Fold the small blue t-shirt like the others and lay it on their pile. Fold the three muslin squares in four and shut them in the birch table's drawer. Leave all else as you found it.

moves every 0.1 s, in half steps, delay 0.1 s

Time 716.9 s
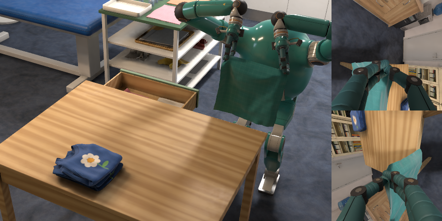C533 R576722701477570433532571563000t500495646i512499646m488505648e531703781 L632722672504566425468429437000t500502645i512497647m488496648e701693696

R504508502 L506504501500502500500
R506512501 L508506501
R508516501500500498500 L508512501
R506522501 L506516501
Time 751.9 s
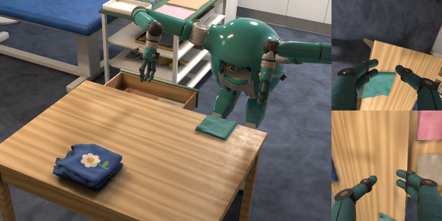C533 R486765727481591462541542581040t500471646i512528647m488527647e477724819 L617759668486590460473457414036t500527645i512474647m488474646e699716699

L553500481500528498500
L537500485500520498500
L519498490500510498500
hold
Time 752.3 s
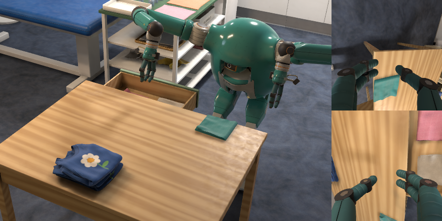C533 R486765727481591462541542581040t500471646i512528647m488527647e477724819 L625759665481591462459457419036t500527645i512474647m488474646e708720704

hold
hold
B497501500
B487502500
B473504500
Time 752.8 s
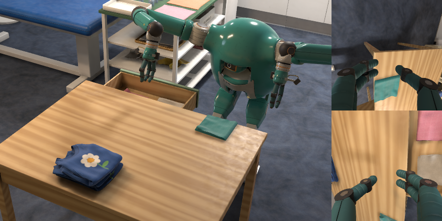C533 R486765727481591463541542581040t500471646i512528647m488527647e478724820 L625759666481591462459458419036t500527645i512474647m488474646e709720705

B459506500
B449508500
B442509500
B439509499
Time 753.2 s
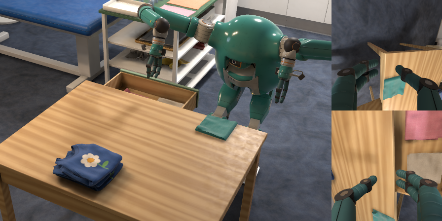C533 R497765743481591463541542581040t500471646i512528647m488527647e490724837 L636759681481591462459458419036t500527645i512474647m488474646e721720722

B440509499
L500500502 B445509500
B453507500
B464505500
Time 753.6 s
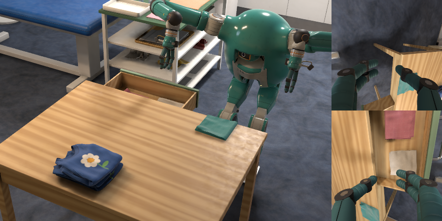C533 R512765764481591462541542581040t500471646i512528647m488527647e504724857 L651759702481590462459457419036t500527645i512474647m488474646e735720742

B477504500
B491502500
hold
hold
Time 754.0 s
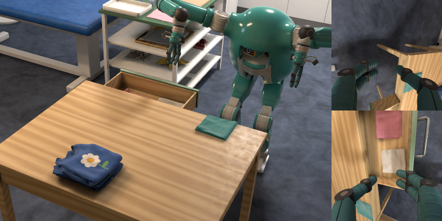C533 R517765771481591462541542581040t500471646i512528647m488527647e508724862 L656759709481590462459457419036t500527645i512474647m488474646e739720747

hold
hold
hold
hold
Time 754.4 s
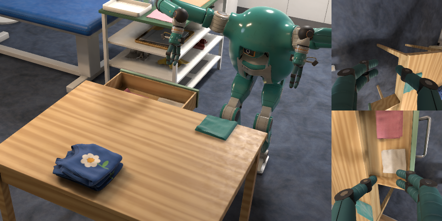C533 R517765770481591463541542581040t500471646i512528647m488527647e508724862 L656759708481591462459458419036t500527645i512474647m488474646e739720746

hold
hold
R515500487
R532502471498500502500t500501500i500499500
R550502454496500502500
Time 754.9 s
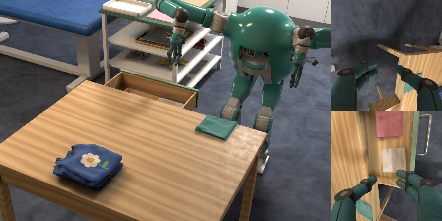C533 R520765767481590462541543581040t500471646i512528647m488527647e508724858 L656759709481591462459458419036t500527645i512474647m488474646e739720747

R563504440494500503500t500502500m500499500
R569506434494500503500i500499500
R566508432494500503500e515492416
R562510432494500503500i500499500m500499500
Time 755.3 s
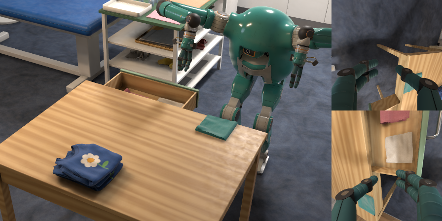C533 R532766755479589459540546579037t500473646i512527647m488527647e509724846 L656759709481591462459458419036t500527645i512474647m488474646e739720747

R560510433494500504500t500501500
R560514433494500504500i500499500m500499500
R558514431494500503500t500501500
R556516429494500503500i500498500m500498500
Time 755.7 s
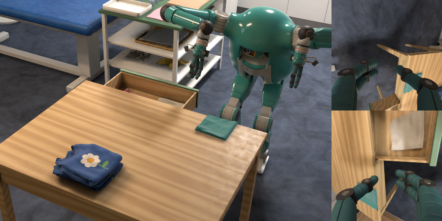C533 R547769739477587456539550577035t500474646i512526647m488526647e516724823 L656759709481591462459458419036t500527645i512474647m488474646e739720747

R554516429492500503500t500501500i500499500m500499500
R554516429492500503500i500498500m500499500e542504432
R552516429492500503500t500501500i500499500e547506434
R550518427492500505500t500501500i500499500m500499500e551508435
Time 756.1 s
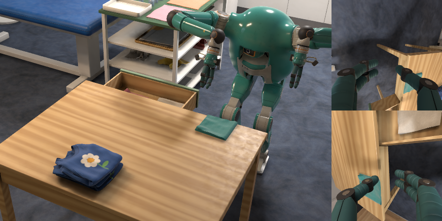C533 R558772723475584452538554575033t500475646i512524647m488525647e525725808 L656759709481591462459458419036t500527645i512474647m488474646e739719747

R548524428492498505500
R546524426490498505500t500501500i500499500m500498500
R542528426490500503500m500499500
R540532424490500503500t500505499i500497499m500497499
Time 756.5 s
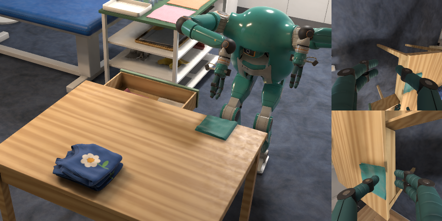C533 R568778707473580447536559572031t500476646i512523647m488523647e537729795 L656759709481591462459458419036t500527645i512474647m488474646e739720747

R538534425490500505500t500501500i500499500m500499500
R531528437492500505500
R520520456494500503500
R508510477
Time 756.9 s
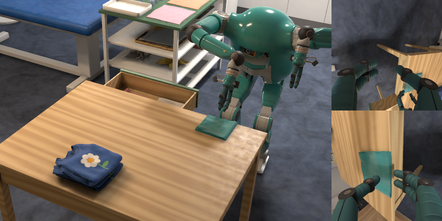C533 R575784694471577444535564569028t500477646i512522647m488522646e548735787 L656759708481591462459458419036t500527645i512474647m488474646e739720747

hold
hold
hold
R500508496
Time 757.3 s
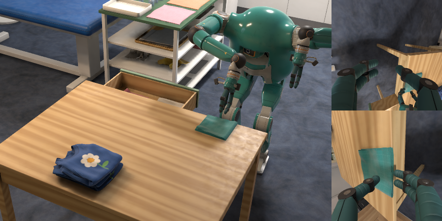C533 R575784693471577443535564568028t500477646i512522647m488522646e549735786 L656759709481591462459458419036t500527645i512474647m488474646e739720747

R497516492
R495526490
R493530489
R493528489498498500500
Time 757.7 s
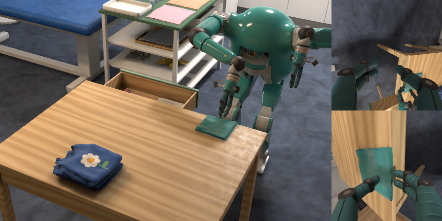C533 R574789691471577443535564568028t500477646i512522647m488522646e550738785 L656759709481591462459458419036t500527645i512474647m488474646e739720747

R495524490
R497518494
R500516496
R498512498
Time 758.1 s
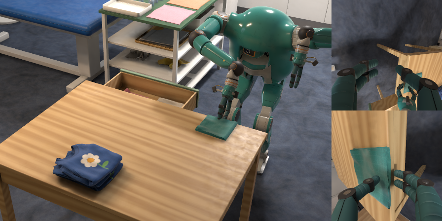C533 R573793689471576442534565568028t500477646i512522647m488522646e550741785 L656759709481591462459458419036t500527645i512474647m488474646e739720747

R498510498
R500508498e504496498
R502508500498500502500
hold
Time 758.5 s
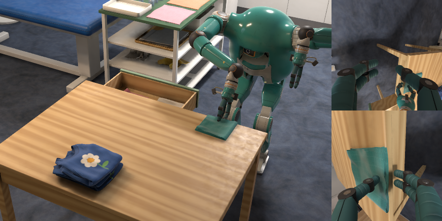C533 R573795689471576442534565568029t500476646i512522647m488522646e551741785 L656759709481591462459458419036t500527645i512474647m488474646e739720747

R500504502
hold
R498504500500500500500
hold
Rt500502499
hold
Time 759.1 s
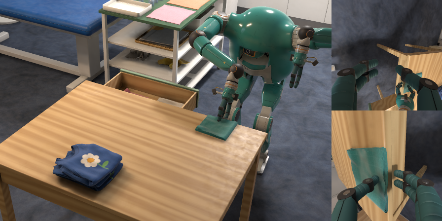C533 R573795689471575441534566567030t500476645i512522647m488522646e550741785 L656759709481591462459458419036t500527645i512474647m488474646e739720747

hold
R500504502498502502500
R500506504496502502500t500502500
R501508506490502505500
R501508506487500507500t500503500
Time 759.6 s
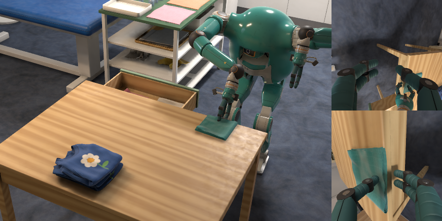C533 R573796689468572438533569564030t500475646i512522647m488522646e550741785 L656759709481591462459458419036t500527645i512474647m488474646e739720747

R503508506487500507500
R503508506487500507500t500504499
R503508506487500507500t500505499
R503508506487500507500
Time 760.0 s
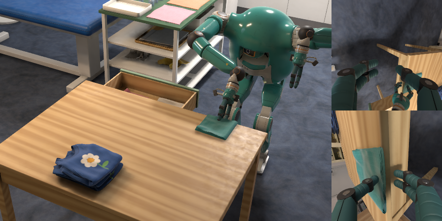C533 R574797690464563431529577556031t500475646i512522647m488522646e548743786 L656759709481591462459458419036t500527645i512474647m488474646e739720747

R504508506485500507500t500506499
R504508506485500507500
R503508506487500507500t500506498
R503508506487500507500
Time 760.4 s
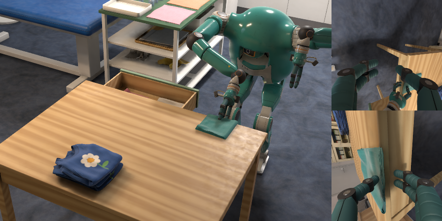C533 R574797691461553425524585547030t500476646i512522647m488522646e547745786 L656759709481591462459458419036t500527645i512474647m488474646e739720747

R504508506487500507500t500506498
R504508504487500507500
R504508504488498505500
R502506504492498503500
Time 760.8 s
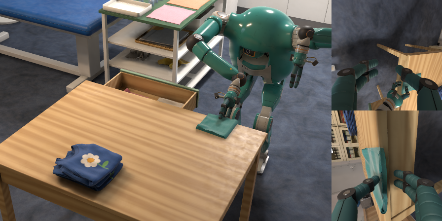C533 R575797692459543420520590539029t500476645i512522647m488522646e547747786 L656759709481591462459458419036t500527645i512474647m488474646e739720747

hold
hold
R502502500502500500500
R502498500504500500500
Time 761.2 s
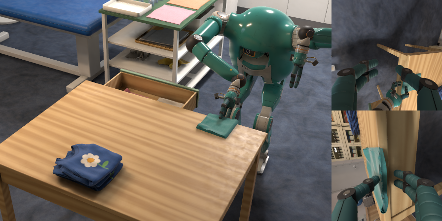C533 R575797692459542419519591537029t500476645i512522647m488522646e547748786 L656759709481591462459458419036t500527645i512474647m488474646e739720747

R500496498506500497500
R499496494508500495500t500505499
R497498492508500495500
R495502492508500495500t500502500
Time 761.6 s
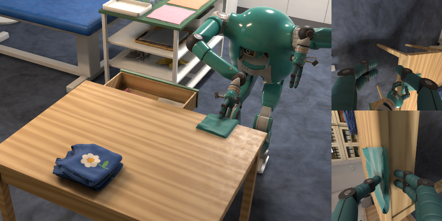C533 R575797691460547421521588542026t500480645i512522647m488522646e547746786 L656759709481591462459458419036t500527645i512474647m488474646e739720747

R496506494t500501500
R498510496
R498512498498500502500t500501500
R500512502496500502500t500501500
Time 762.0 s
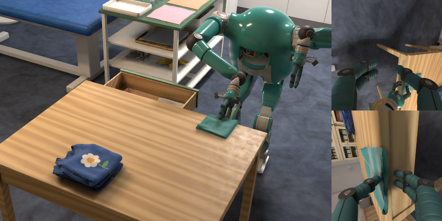C533 R574797691460548422522588543027t500478645i512522647m488522646e547746786 L656759709481591462459458419036t500527645i512474647m488474646e739720747

R503512506496502502500t500501500
R503510506494500503500
R503508508496500502500
R503506508496500502500t500505499
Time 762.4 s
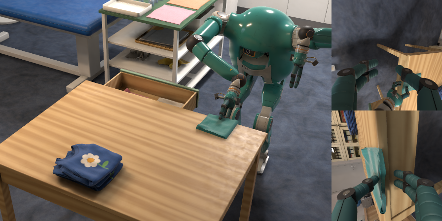C533 R575798692459544420520590539031t500474646i512522647m488522646e547748786 L656759709481591462459458419036t500527645i512474647m488474646e739720747

hold
Rt500506498
hold
Rt500507498
R502504502
R502502502502500500500t500507498
R502498502t500508498
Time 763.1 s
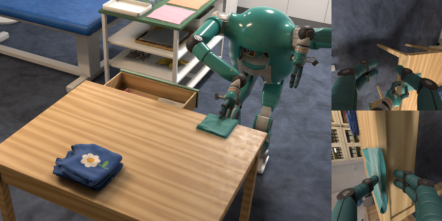C533 R575798692459542419519591538031t500475646i512522647m488522646e547748786 L656759709481591462459458419036t500527645i512474647m488474646e739720747

R502492502
R502488502502500500500
R500488500
R500490498502500498500t500499500
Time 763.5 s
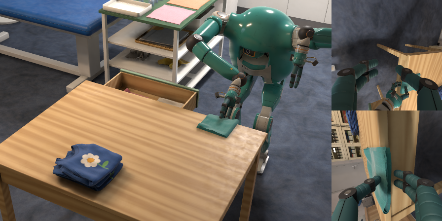C533 R575796693459543420519590539024t500482644i512522647m488522646e547746786 L656759709481591462459458419036t500527645i512474647m488474646e739720747

R498492498504500498500t500496501
R497494494504500498500t500495501
R495496492506500497500t500496501
R495496490506500496500
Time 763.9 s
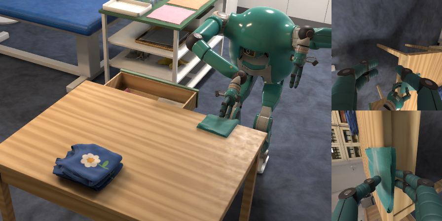C533 R575795692459546421521589541027t500478645i512522647m488522646e547745786 L656759709481591462459458419036t500527645i512474647m488474646e739720747

R495498492504500498500
R498502496
R500506498
R500510500
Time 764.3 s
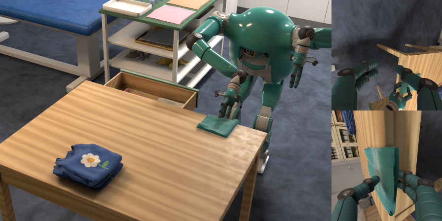C533 R574794691460549422522587543029t500477645i512522647m488522646e547745786 L656759709481591462459458419036t500527645i512474647m488474646e739720747

R500512500
R500512500
R500512500
R500510500e502498500
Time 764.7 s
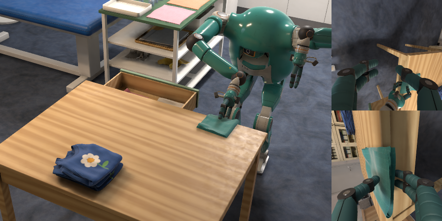C533 R574797691460549422522587543029t500477645i512522647m488522646e547747786 L656759709481591462459458419036t500527645i512474647m488474646e739720747

R500506500
hold
Rt500502500
R500504500
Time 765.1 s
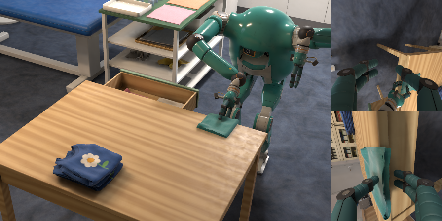C533 R574798691460548422522588543030t500475646i512522647m488522646e548746786 L656759709481591462459458419036t500527645i512474647m488474646e739720747

Rt500503500
R500504502500500500500
R502504504498500500500
R503506506496500502500t500504499
R503506508494500503500
R505506508494500503500t500505499
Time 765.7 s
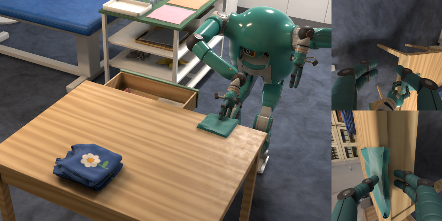C533 R574798691459546421521589541031t500475646i512522647m488522646e548747786 L656759709481591462459458419036t500527645i512474647m488474646e739720747

R503504506496500502500
R502504504t500506499
hold
hold
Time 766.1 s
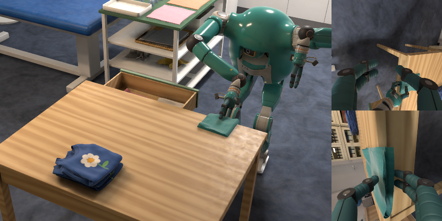C533 R575798692459543420520590538030t500475646i512522647m488522646e548747786 L656759709481591462459458419036t500527645i512474647m488474646e739720747

Rt500506498
hold
Rt500507498
hold
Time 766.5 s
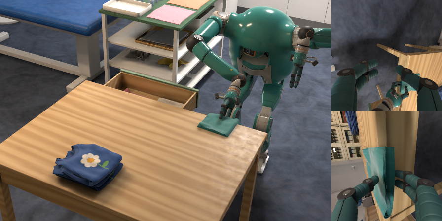C533 R575798692459543420519590538030t500476646i512522647m488522646e548747786 L656759709481591462459458419036t500527645i512474647m488474646e739720747

R500506500500500500500
R500506500496500502500t500507498
R500508500492500503500
R500510500490498505500
R500510500487498507500
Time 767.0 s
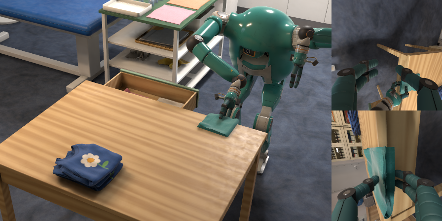C533 R575798692458538418518592534029t500476646i512522647m488522646e548749786 L656759709481591462459458419036t500527645i512474647m488474646e739720747

R500510500485500509500
R500510500487500507500t500504499
R500508500492500505500t500506498i500496499m500497499
R500504500t500501500i500496500m500496500
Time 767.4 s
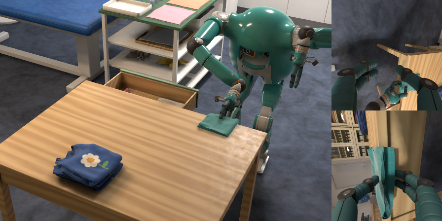C533 R574798692457527414512596524029t500476646i512522647m488522646e549752785 L656759709481591462459458419036t500527645i512474647m488474646e739720747

R500500500502500498500t500504499i500498500m500498500
R500498500506500496500t500509498i500496499m500496499
R500496500506500497500t500503499i500499500m500499500
R500496502506500497500t500507498i500495499m500495499
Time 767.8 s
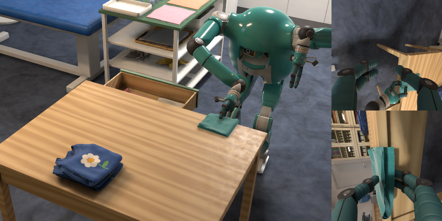C533 R574798692457529415514596526023t500478645i512518646m488518646e548751786 L656759709481591462459458419036t500527645i512474647m488474646e739720747

Rt500499500i500499501m500499501
Rt500505499i500498500m500498500
Rt500511497i500494498m500494498
Rt500516494i500490496m500490496
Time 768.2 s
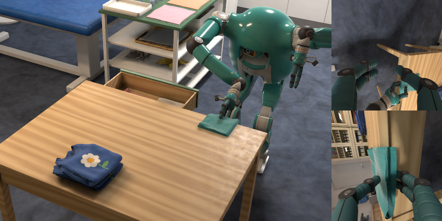C533 R574797692457531415514595528020t500479645i512516646m488516646e548750786 L656759709481591462459458419036t500527645i512474647m488474646e739720747

Rt500515495i500491497
Rm500495499
Rt500507498i500499500m500499500
Rt500503500i500500501m500501501
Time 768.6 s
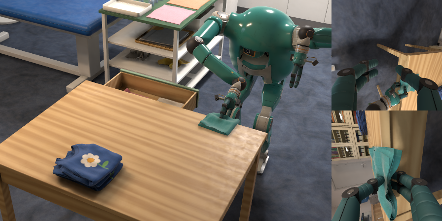C533 R575797692457531415514595527004t500488643i512509644m488508643e548750786 L656759709481591462459458419036t500527645i512474647m488474646e739720747

Rt500501500i500501501m500502501
Rt500500501i500502501m500503502
Rt500499501i500502501m500503502
Rt500499501i500502501m500503501
